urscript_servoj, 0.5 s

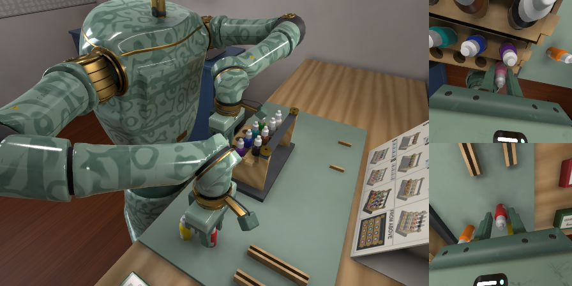R joints 119 60 -115 114 120 -92 80, 471 -292 872, 0 0 -100, 0 -100 0, 36. L joints 114 1 -97 105 128 -96 132, 373 -67 908, 0 0 -100, 1 -100 0, 24. Torso joints 228. Base. Camera 621 -536 1347, -40 67 -63, 85 53 2
servoj([2.0802, 1.0429, -2.0033, 1.9982, 2.1013, -1.6034, 1.3959]) # right
rq_move(171) # right
servoj([1.9862, 0.0181, -1.6978, 1.8378, 2.2292, -1.6772, 2.3091]) # left
rq_move(199) # left
set_torso([0.228])
set_base([0.000, 0.000, 0.0000])

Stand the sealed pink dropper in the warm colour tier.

servoj([2.0808, 1.0443, -2.0030, 1.9984, 2.1022, -1.6041, 1.3948]) # right
servoj([1.9615, 0.0144, -1.7150, 1.8334, 2.1970, -1.6639, 2.3048]) # left
rq_move(212) # left
